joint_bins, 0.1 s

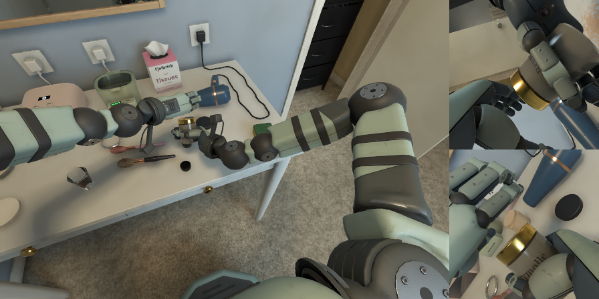R joints 103 43 50 122 -15 44 34, 547 -42 105, 48 88 3, 75 -39 -54, 4, tips 15 27 101, 17 48 101, 4 40 101, -10 48 100. L joints 123 12 41 95 -14 9 -114, 598 -83 146, 79 -25 -56, 18 97 -17, 64, tips 13 -1 105, 18 -78 106, 3 -78 105, -10 -78 102. Torso joints 576. Camera 124 -28 542, 57 -22 -80, -36 -93 0

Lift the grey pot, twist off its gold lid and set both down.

127 134 126 124 122 104 126 0 128 128 128 128 128 128 128 128 128 128 128 128 126 131 128 126 123 121 127 204 128 128 128 128 128 128 128 128 128 128 128 128 128
